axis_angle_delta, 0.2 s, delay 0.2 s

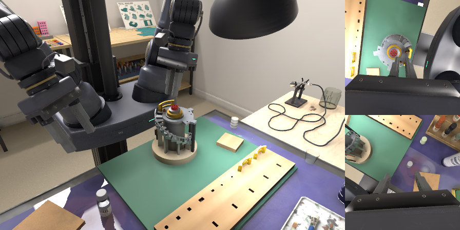R 362 -260 199, 35 25 -91, 57 -82 0, 61. L 325 35 208, 4 -24 -97, -99 -15 0, 14. Base. Camera 795 -361 488, -66 56 -51, 65 76 0

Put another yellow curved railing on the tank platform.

left position: 6.1 2.1 -1.5; rotation: 0.08 0.05 1.00 43.9; gripper: 1.8
base: 0.0 0.0 0.0
